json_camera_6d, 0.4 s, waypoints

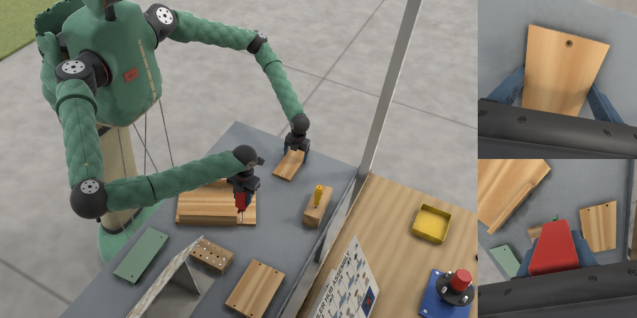R 14 142 1705, -2 70 71, 86 37 -34, 42. L 272 -12 2270, -2 71 71, 87 36 -34, 90. Base. Camera 1612, 2 -71 -71
{"right": {"position": [0.014, 0.142, 1.705], "rotation": [0.508, -0.609, 0.609, 0.861, 0.374, -0.344], "gripper": 0.042}, "left": {"position": [0.272, -0.012, 2.270], "rotation": [0.491, -0.609, 0.623, 0.871, 0.359, -0.336], "gripper": 0.090}, "base": [0.000, 0.000, 0.000]}

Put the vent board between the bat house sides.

{"right": {"position": [0.014, 0.141, 1.704], "rotation": [0.508, -0.609, 0.609, 0.861, 0.374, -0.344], "gripper": 0.032}, "left": {"position": [0.273, -0.020, 2.263], "rotation": [0.491, -0.608, 0.623, 0.871, 0.360, -0.335], "gripper": 0.080}, "base": [0.000, 0.000, 0.000]}
